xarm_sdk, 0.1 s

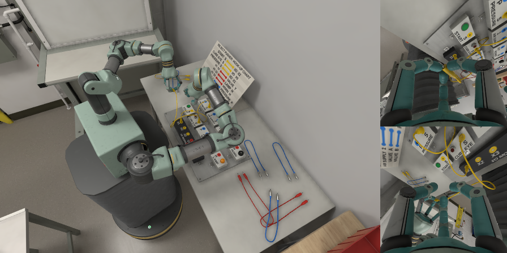R 463 54 225, 7 40 -92, -100 -3 -9, 28, tips 0 -22 146, 19 11 146, -19 11 146. L 428 213 160, -12 -36 -92, 94 -34 1, 10, tips 0 16 132, 10 -5 131, -10 -6 131. Base. Camera 9 -564 1044, 33 47 -82, 82 -58 0
right.set_servo_cartesian([462.5, 53.9, 225.0, -174.6, 23.0, -86.0])
right.set_gripper_position(167)
right.move_thumb(0.0, -22.1, 146.4)
right.move_index(18.9, 11.1, 146.4)
right.move_middle(-18.8, 11.1, 146.2)
left.set_servo_cartesian([427.8, 213.3, 160.1, 179.5, 22.6, 69.9])
left.set_gripper_position(60)
left.move_thumb(0.0, 16.1, 131.9)
left.move_index(9.7, -5.4, 131.3)
left.move_middle(-10.3, -6.1, 131.1)
base.move(0.0, 0.0, 0.0)

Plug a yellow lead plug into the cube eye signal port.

right.set_servo_cartesian([455.4, 70.4, 237.3, -158.7, 28.4, -59.7])
right.move_thumb(0.0, -21.5, 146.3)
right.move_index(18.6, 11.0, 146.3)
right.move_middle(-18.6, 11.0, 145.9)
left.set_servo_cartesian([427.8, 213.4, 160.2, 179.5, 22.6, 69.9])
left.set_gripper_position(0)
left.move_thumb(0.0, 8.1, 126.9)
left.move_index(9.3, -0.3, 129.7)
left.move_middle(-10.6, -1.7, 129.9)
